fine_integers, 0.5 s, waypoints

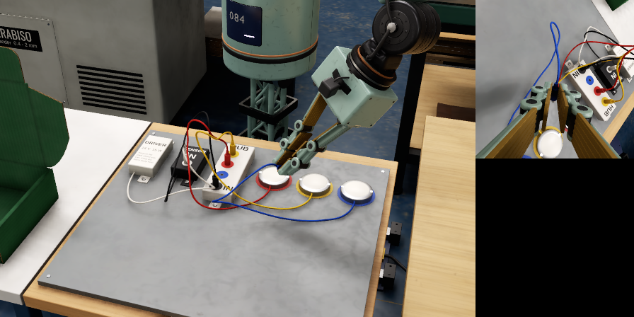R 648 492 137, 25 -47 -85, -44 -83 34, 11. Base. Camera 1480 1013 853, -64 -49 -59, -61 80 -1
64844,49244,13678,26106,-5347,4900,1113,0,0,0

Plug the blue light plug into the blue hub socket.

63242,41127,13034,21182,-10598,9682,0,-5,-1,0
